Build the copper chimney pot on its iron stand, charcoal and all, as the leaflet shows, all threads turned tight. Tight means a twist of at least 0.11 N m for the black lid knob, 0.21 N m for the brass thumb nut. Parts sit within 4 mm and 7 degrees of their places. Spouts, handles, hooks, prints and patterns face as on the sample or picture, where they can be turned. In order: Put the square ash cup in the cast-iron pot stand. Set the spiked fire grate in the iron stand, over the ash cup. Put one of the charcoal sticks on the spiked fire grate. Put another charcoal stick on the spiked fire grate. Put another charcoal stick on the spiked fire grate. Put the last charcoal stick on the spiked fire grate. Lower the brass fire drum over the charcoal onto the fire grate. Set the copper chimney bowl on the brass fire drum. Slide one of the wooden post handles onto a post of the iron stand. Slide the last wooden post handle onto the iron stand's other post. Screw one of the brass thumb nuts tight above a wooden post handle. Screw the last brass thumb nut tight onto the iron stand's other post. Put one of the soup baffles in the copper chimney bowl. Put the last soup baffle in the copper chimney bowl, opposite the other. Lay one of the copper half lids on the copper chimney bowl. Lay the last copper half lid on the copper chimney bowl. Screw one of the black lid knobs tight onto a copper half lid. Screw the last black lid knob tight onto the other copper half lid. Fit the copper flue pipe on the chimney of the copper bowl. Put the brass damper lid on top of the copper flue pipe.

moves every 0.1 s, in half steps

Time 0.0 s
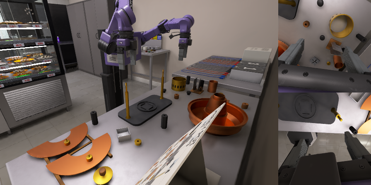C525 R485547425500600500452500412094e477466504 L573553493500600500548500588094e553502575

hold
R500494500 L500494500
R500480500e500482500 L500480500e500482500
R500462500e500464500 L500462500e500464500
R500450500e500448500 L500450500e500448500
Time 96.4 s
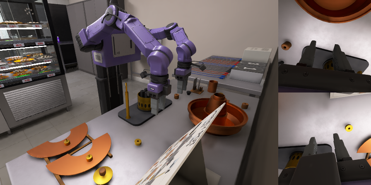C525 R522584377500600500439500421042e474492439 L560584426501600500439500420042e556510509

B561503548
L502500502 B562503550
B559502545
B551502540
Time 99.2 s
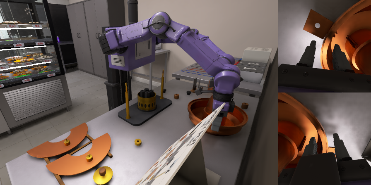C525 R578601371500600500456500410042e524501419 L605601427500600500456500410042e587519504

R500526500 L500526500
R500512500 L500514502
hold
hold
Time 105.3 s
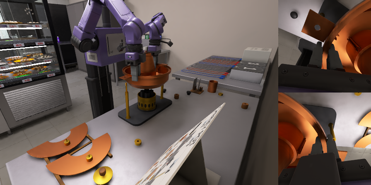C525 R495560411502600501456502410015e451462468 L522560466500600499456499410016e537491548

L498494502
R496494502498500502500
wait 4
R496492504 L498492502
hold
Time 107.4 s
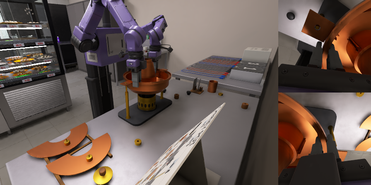C525 R496567410501600500456500410015e454464466 L523568466500600499457499410016e538495547

hold
hold
hold
R498496504500500502500 L498494502500500500500
R498498504500500504500 L498496502
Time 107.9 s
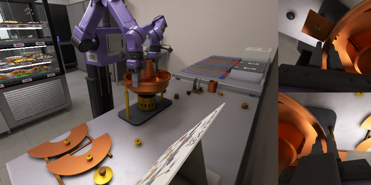C525 R496568410501600500456500410015e454464466 L523568466500600499457499410016e538495547

R498500504 L498498504
R498502504 L498502502
R498504502 L498504502
R496506502 L498506502
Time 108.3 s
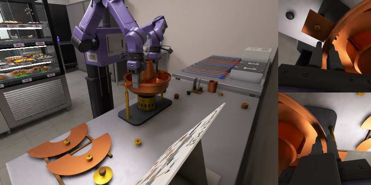C525 R496569410500600500456500410015e455465466 L523570466499600499457499410016e539496547

R496506502 L498506502
R498504502 L498504502
R498500502
hold
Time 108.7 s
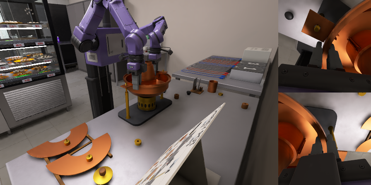C525 R496571410500600500456500410015e456466465 L523571466499600499457499410016e539497547

hold
L498494502
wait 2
R498504502 L500504502
R498514502 L500514502
R498524502 L500524502
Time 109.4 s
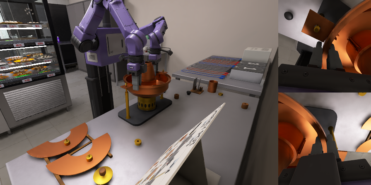C525 R496572410500600500456500410015e456466465 L523572466499600499457499410016e539498546

R498528502 L500528500
R498524502 L500524500
R496518502 L498518502
R498512504498500500500 L498512502
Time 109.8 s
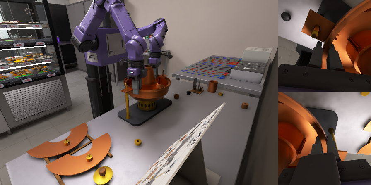C525 R496577410500600500456500410015e458468463 L523577465499600499457499410016e540500546

R496508504 L498508502
R498504504 L498504502
hold
hold
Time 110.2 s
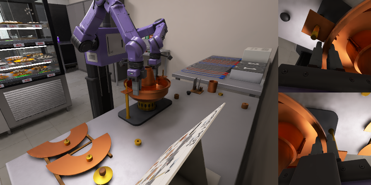C525 R496578410500600500456500410015e458469462 L523579466499600499457499410016e540501545

R498506502500500500521 L498506502500500500520
R498506504 L500506502
L500504502
hold
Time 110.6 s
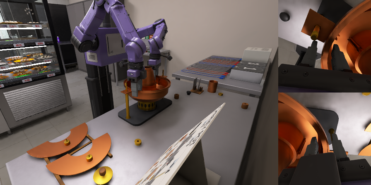C525 R495579410500600500456500410036e458469462 L523579466499600499457499410036e540501545

R500494500 L500494500
R500470500e493490517 L500468500
R498440498e482478526 L500436500
R496404498e469464537 L504400502
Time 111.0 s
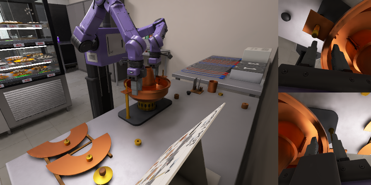C525 R496575410500600500456500410036e457468464 L523576465499600499457499410036e540499546

R488384497500504500500 L514380505
R457396490500516500500 L551394510
R420424481500528500500 L592426516
R389458473500540500500 L624470520
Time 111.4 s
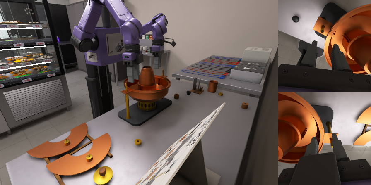C525 R490559409501600499450500413036e450461469 L529559467500600499457499410036e539492550

R375482468500546500500 L636506521502500498516
R369502467500548500500 L622550518
R365516465502548502500e473488490 L600586516
R367526465502548502500 L575618512
